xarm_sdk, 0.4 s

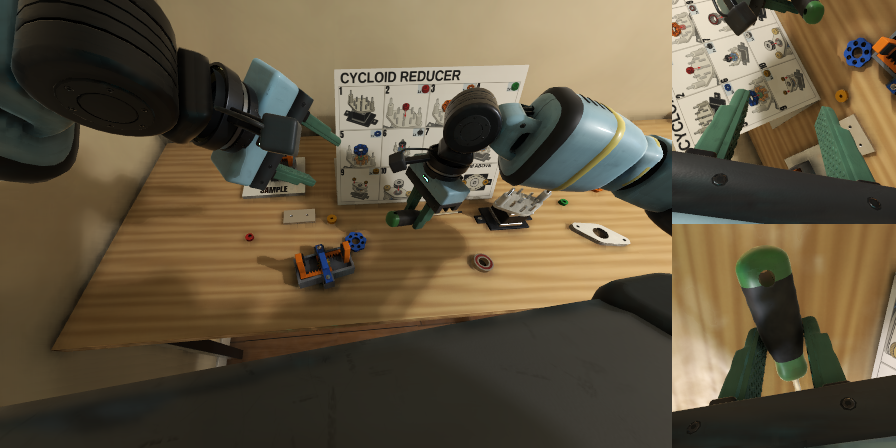R 452 -223 80, -7 13 -99, 99 13 -5, 31. L 450 -27 261, 32 -62 -71, -36 62 -70, 56. Base. Camera 196 -12 466, 56 -9 -82, -16 -99 0
right.set_servo_cartesian([452.2, -223.0, 80.4, -177.1, -8.0, 97.2])
right.set_gripper_position(241)
left.set_servo_cartesian([449.8, -27.3, 260.6, -135.6, -1.4, -151.1])
left.set_gripper_position(432)
base.move(0.0, 0.0, 0.0)

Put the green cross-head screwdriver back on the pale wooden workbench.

right.set_servo_cartesian([445.7, -255.4, 37.4, -179.5, -0.7, 92.5])
right.set_gripper_position(2)
left.set_servo_cartesian([450.1, -27.3, 260.4, -135.7, -1.4, -151.1])
base.move(0.1, -0.1, 0.0)
